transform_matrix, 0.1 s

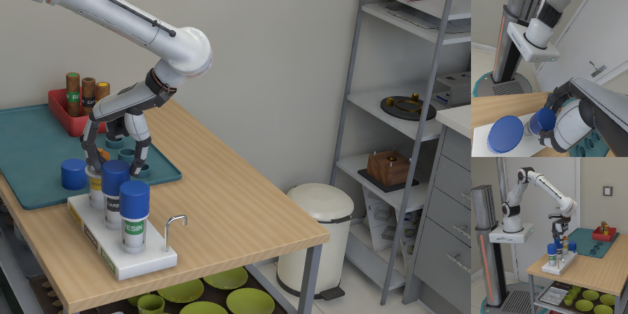R 482 -250 175, -1 0 -100, -50 87 0, 51, tips 19 30 176, 34 103 178, 8 102 178, -15 61 79, -31 60 72. Base. Camera -385 -1318 915, 67 58 -46, 68 -73 8
matrix: -0.868 -0.497 -0.007 0.482 -0.497 0.868 -0.004 -0.250 0.008 0.000 -1.000 0.175; gripper: 0.051; thumb: 0.019 0.030 0.176; index: 0.034 0.103 0.178; middle: 0.008 0.102 0.178; ring: -0.015 0.061 0.079; little: -0.031 0.060 0.072
base: 0.000 0.000 0.000

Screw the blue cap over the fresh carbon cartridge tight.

matrix: -0.863 -0.505 -0.008 0.481 -0.505 0.863 -0.003 -0.252 0.009 0.001 -1.000 0.174; gripper: 0.053; thumb: 0.019 0.028 0.176; index: 0.034 0.104 0.178; middle: 0.008 0.103 0.178; ring: -0.015 0.062 0.079
